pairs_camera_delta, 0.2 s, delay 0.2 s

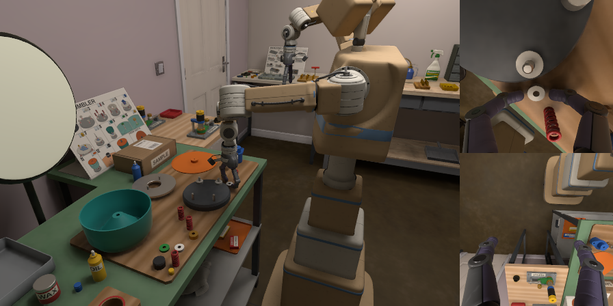R 285 -346 1447, 1 90 44, -39 41 -82, 126, tips 0 -74 146, 0 74 147. L -1 126 1160, 1 90 44, -50 -38 78, 37, tips 0 27 130, 0 -26 130. Base. Camera 1495, -1 -90 -45

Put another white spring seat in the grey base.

R: position x=+0 y=+0 z=+0 rotation rx=-0.1 ry=+0.0 rz=+0.0 | L: position x=+0 y=+4 z=+2 rotation rx=+0.2 ry=+0.2 rz=+0.1 grip=-12 thumb thumb_x=+0 thumb_y=-6 thumb_z=+0 index index_x=+0 index_y=+7 index_z=+0 | base forward=+0 left=+0 turn_left=+0.0
